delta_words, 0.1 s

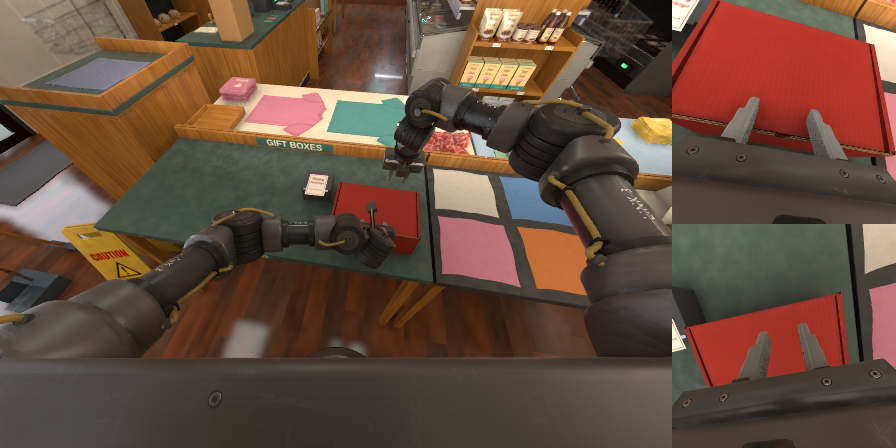R 200 514 556, 5 96 29, 98 0 -18, 35. L 121 593 422, 14 61 78, 98 0 -18, 60. Base. Head 0 54. Camera 1519, 0 81 58, 100 0 0

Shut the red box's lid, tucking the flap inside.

R right 0 L left 1 up 3 tipaway 0 B500500500 E500500
